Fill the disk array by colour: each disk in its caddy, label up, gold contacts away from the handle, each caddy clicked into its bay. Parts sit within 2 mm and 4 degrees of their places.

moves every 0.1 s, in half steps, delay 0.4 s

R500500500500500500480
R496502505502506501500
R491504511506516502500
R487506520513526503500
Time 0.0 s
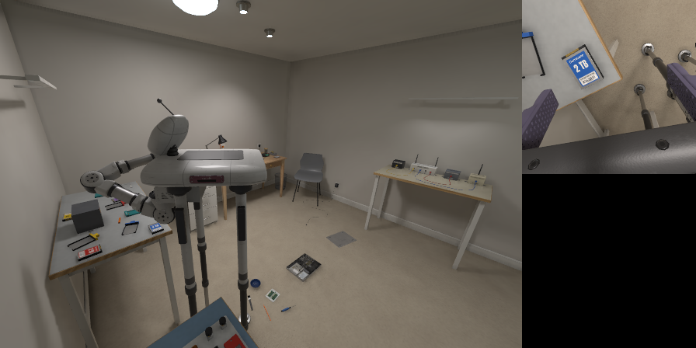C520 R351627545488599511590507542110e297590476

R480508528518538504500
R478510531519544502500
R480512532521546499500e474584494
R480512532521546499500e474594494
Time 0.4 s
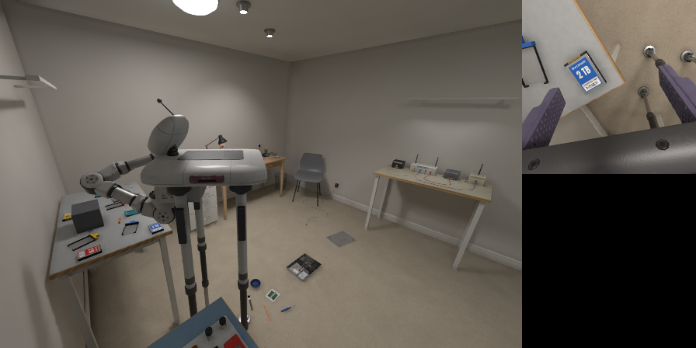C520 R350627547488598515593506535090e296591476

R481512533522548497500
R482510532521548496500
R484510530521546493500
R484512530519546492500
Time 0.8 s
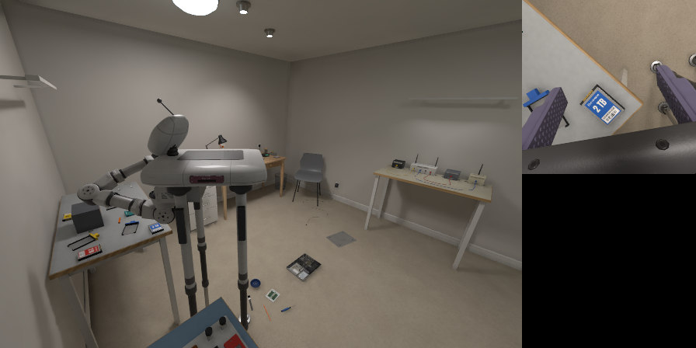C520 R345629554495594533600504503090e290606475

R484512530517548491500
R485510529517548488500e506590518
R486510527518546486500
R486510524517546485500
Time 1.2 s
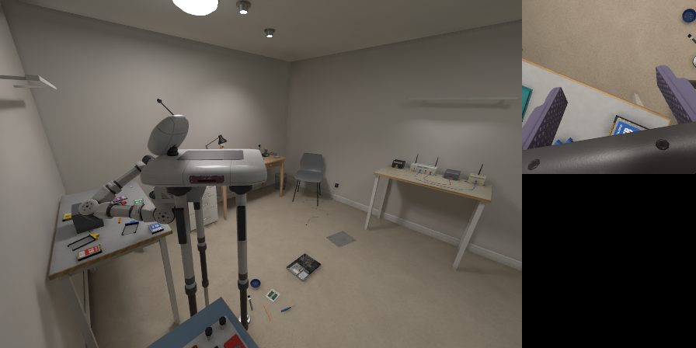C520 R341631561513588547595502469090e287626473

R487510523514548486500
R487510523511544486500
R489508520510540485500
R492506514507530488500
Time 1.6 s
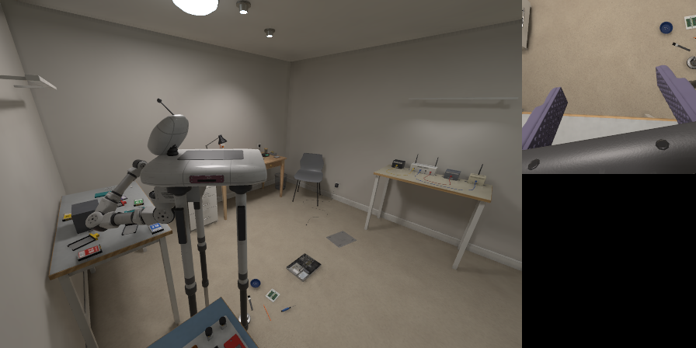C520 R337633567538578549578501438090e288646476

R494504508505520494500
R496502505502512497500
hold
hold
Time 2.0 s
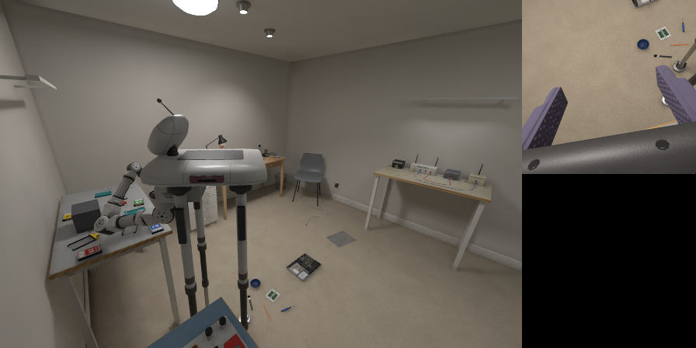C520 R335635572561569539554500416090e291656483

R502496501500500500500
R508480503500506497500
R515460507501516493500
R524434514500528487500
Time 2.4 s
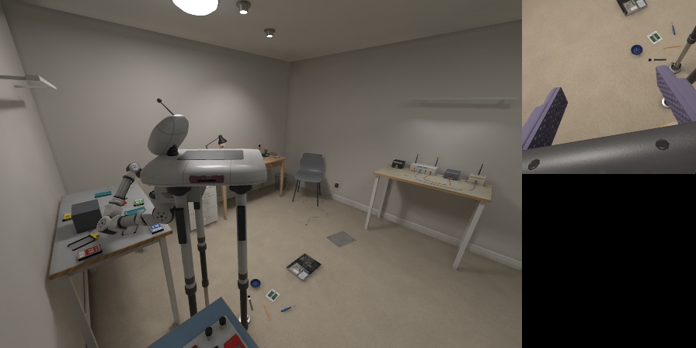C520 R334635573565567536548500412090e292658486

R532416518498536483500
R533406519496540482500e504432582
R535406517496540482500e507420575
R530414516497536485500
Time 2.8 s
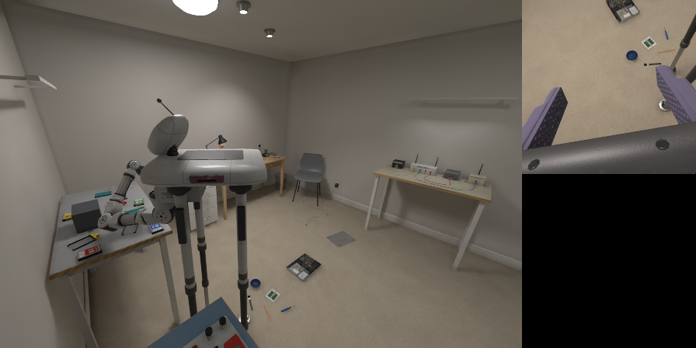C520 R336629573571564530540498408090e291655489

R524430511497530488500e516442556
R517452508499522492500e511452534
R511470506499514494500
R506484502e504484508
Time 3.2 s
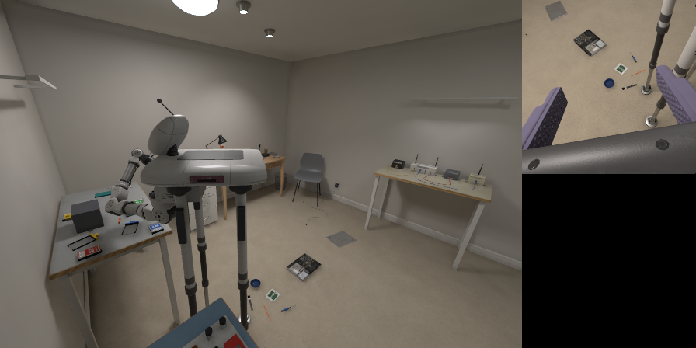C520 R343608577584555505511493401090e292640506

R502494501e500494497
Re498496496
hold
hold
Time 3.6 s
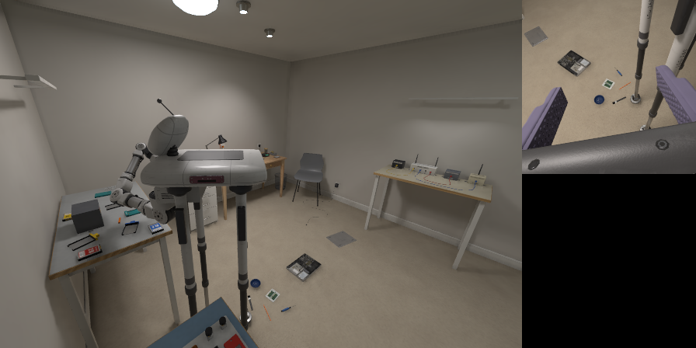C520 R347599579586550491495491400090e295630516

hold
B498499494
B495497483
B492494470
